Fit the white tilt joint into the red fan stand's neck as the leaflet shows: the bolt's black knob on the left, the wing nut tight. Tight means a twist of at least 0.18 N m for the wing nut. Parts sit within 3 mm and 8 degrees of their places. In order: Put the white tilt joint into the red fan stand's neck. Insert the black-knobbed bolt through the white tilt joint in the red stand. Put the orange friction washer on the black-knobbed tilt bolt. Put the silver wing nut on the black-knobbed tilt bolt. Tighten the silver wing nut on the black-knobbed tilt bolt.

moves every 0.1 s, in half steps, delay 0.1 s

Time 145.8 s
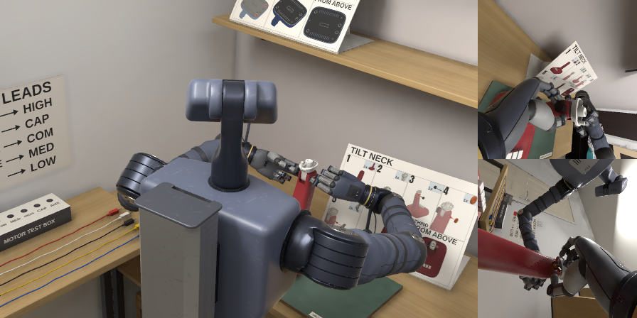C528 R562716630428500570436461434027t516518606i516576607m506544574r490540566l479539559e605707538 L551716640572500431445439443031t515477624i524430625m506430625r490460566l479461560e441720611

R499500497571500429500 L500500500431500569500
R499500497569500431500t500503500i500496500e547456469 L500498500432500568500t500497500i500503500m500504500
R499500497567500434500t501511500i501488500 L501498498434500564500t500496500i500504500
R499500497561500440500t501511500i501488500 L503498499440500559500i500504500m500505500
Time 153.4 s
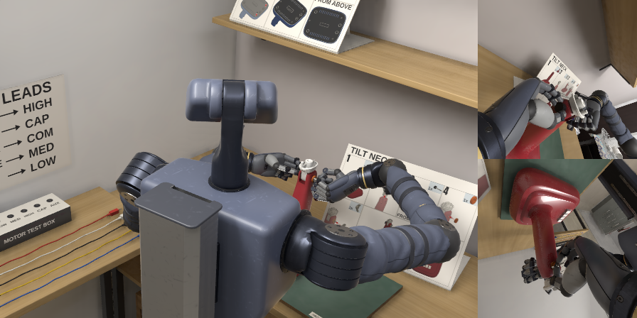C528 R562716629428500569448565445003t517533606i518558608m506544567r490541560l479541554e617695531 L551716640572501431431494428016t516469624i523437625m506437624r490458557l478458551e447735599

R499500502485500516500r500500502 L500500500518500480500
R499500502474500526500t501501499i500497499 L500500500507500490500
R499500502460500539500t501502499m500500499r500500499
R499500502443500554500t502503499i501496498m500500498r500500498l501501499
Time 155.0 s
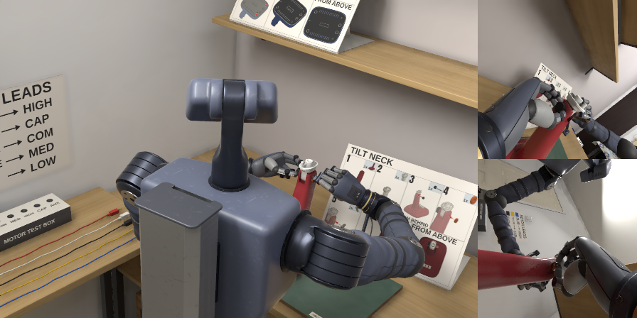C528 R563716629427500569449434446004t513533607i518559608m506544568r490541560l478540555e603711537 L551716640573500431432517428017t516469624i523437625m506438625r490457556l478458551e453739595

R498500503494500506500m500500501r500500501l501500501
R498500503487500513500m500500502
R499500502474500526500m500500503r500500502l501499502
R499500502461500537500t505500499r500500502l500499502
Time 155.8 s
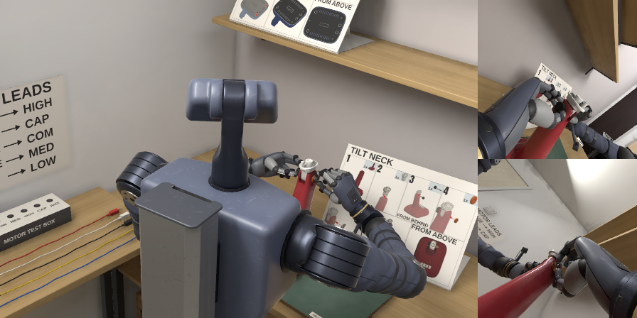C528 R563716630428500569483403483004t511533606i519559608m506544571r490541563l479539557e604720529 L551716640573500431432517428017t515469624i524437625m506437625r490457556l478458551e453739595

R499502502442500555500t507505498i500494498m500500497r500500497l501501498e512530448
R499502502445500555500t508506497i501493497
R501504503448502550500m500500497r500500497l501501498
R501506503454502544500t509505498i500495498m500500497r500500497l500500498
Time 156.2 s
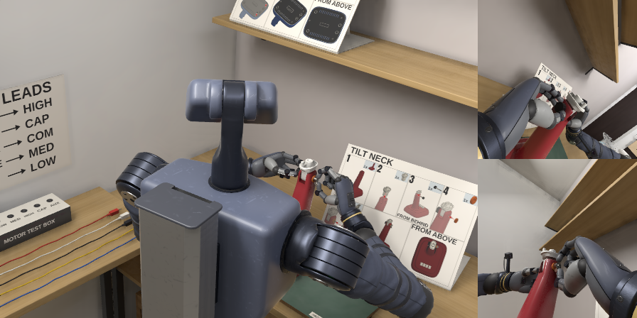C528 R563716630427500569523406524003t509534606i519559607m506544568r490541560l479540555e606727518 L551716640573500431432517428016t515469624i524437625m506437625r490457556l478458551e453739595

R500506500467500531500t509504498m500500497l500500498
R500506500478500519500i499496498m500500497r499501498l500500498
Rt510503499m500501498l500501498
Rt510502499i500497499
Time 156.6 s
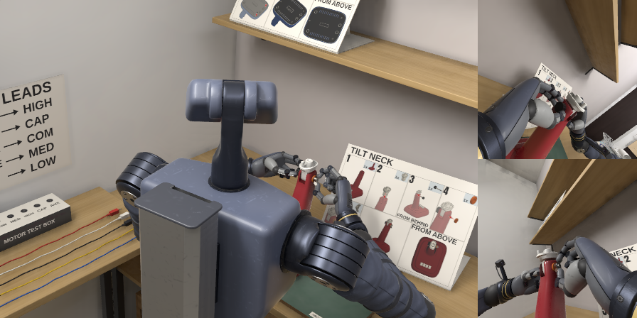C528 R563716630427500569540419543002t508534606i519559608m506544564r490541557l479541552e606730512 L551716640573500431432517428016t515469624i524437625m506437625r490457556l478458551e453739595

Rm500501501r500501500l500501500
Rt510501499l500500501
R499504502500502500500i499497499m500500502r500500501
R499504502511502491500m500499502r500499502l501499501
R501504503523500477500l501499501
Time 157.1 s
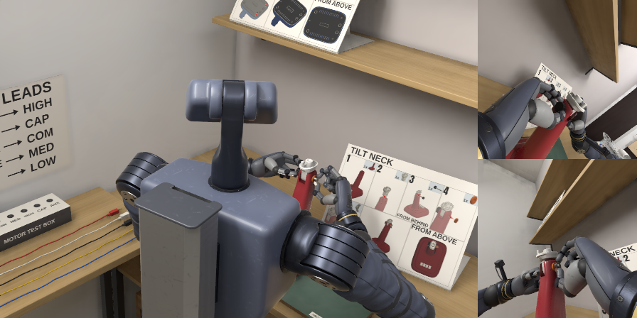C528 R563716630428499569540418541003t509534606i519560608m506545565r490542558l478541552e606730512 L551716640573500431432517428016t515469624i524437625m506437625r490457556l478458551e453739595

R501504503530500469500l501499501
R500502500534502467500t507501499i500498499m500500501
R500502500529502471500t506496502i500502500m500500502r500500502l500500502
R500502500522500478500t504490501i498510500m500500505l500500502
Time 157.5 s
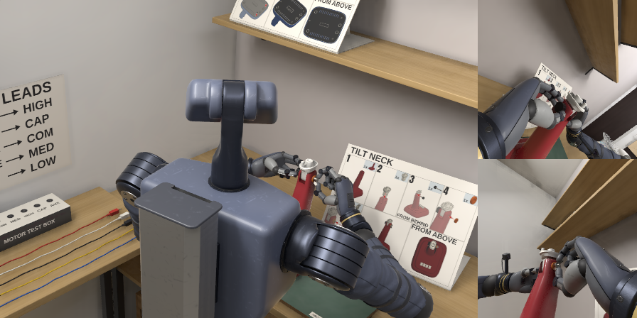C528 R563716630428500569520404521003t512534606i518560608m506544567r490541559l479540554e606728517 L551716640573500431432517428017t515469624i524437625m506437625r490457556l478458551e453739595

R498500499512498489500t502486501i498515500m500500506r500498504l500499505
R499498497t500489500i498513500m500500505r500498504 Lt498483494i499508498m500508497
R513498484501500498500t501493500m500500503 Lt499494498i500503499m500503499
R525498469r500500502l500500502 Lt500501500i500499500m500499500
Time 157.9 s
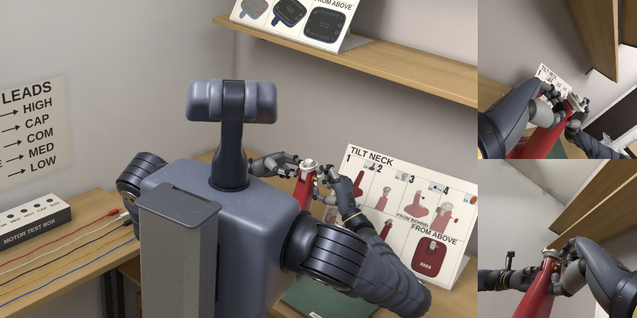C528 R563716629427500569513402513024t515520607i516574608m506544573r490539564l479539559e605726520 L551716640573500431432517428017t515469624i524437625m506437625r490457556l478458551e453739595

R531496453 Lt500502500i500498500m500498500
R530494443r500501501 L498500499t500503500i500497500m500496500
R528494435 L485498509t500503500i500496500m500496500
R529492430e532488433 L469498522t500511500i500489500m500489500r500502503l500502504
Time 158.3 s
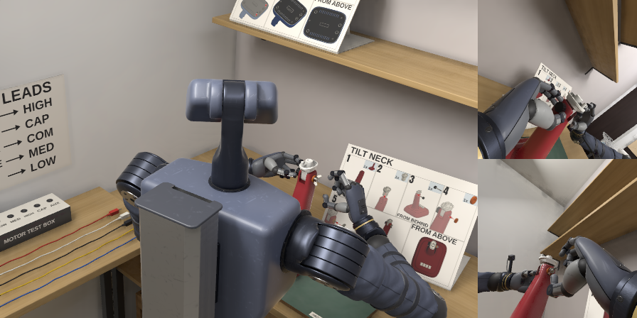C528 R570715619428500569513402513027t517518607i516576608m506544574r490540566l478539560e611726510 L551716640572500431432517429023t515472624i524434625m506434625r490457556l478458551e453739595

R528492428e532484430 L452496529t500509500i500491500m500491500r500501503l500501503
R525492433e526484436 L444494528r500502507l501502506
R516496458 L435494526r500500504l501500503
L430492526r500500504l500500503
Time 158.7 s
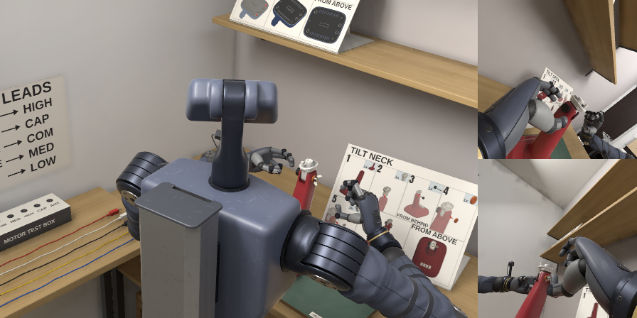C528 R576714604428500569512402513027t517518607i516576608m506544574r490540566l478539560e618723495 L540715646573500431432517428042t515481624i524425625m506424625r490459562l478460556e449738596

L426494528r500500502l500500502
L430494526r500500502
L457494515
Lr500501501l501500501
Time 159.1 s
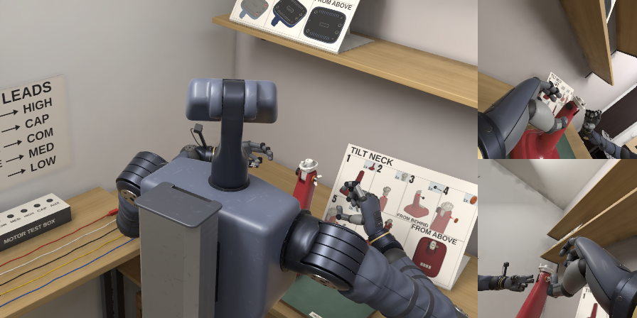C528 R576714604428500569513402513027t517518607i516576608m506544574r490540566l478539560e618723494 L525714652573500432433517428042t515482624i524425625m506424625r490459564l478460558e441735597

Lr500501501
hold
Lr500500501
hold
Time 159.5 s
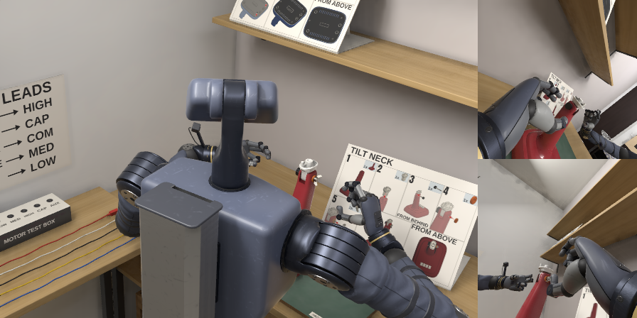C528 R576714604428500569513402513027t517518607i516576608m506544574r490540566l478539560e618723494 L525714652573500431432517429042t515482624i524425625m506424625r490460566l479460559e440735597

L500500500
hold
hold
hold
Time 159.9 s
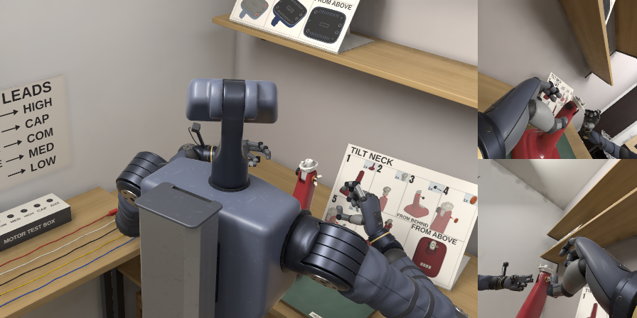C528 R576714604428500569513402513027t517518607i516576608m506544574r490540566l478539560e618723494 L525714652572500431432517429042t515482624i524425625m506424625r490460566l479460559e440735597

hold
hold
hold
hold
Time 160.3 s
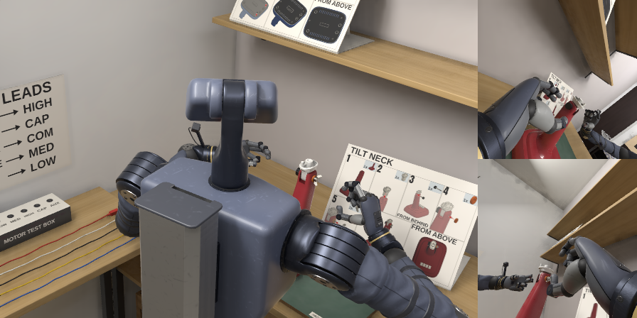C528 R576714604428500569513402513027t517518607i516576608m506544574r490540566l478539560e618723494 L525714652572500431432517429042t515482624i524425625m506424625r490460566l479460559e440735597

done
